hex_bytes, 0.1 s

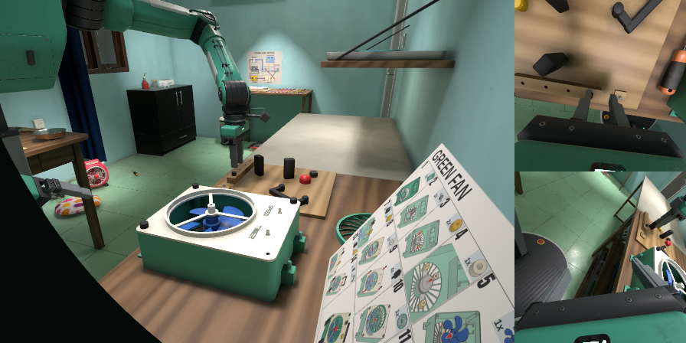R -397 290 512, 28 57 77, 78 -61 17, 110. L -66 304 847, 1 100 0, -33 0 -94, 32. Base. Camera 1153, 0 37 93, 100 1 0

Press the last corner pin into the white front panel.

8008008008008008000007B37B3832800800800B55800800800
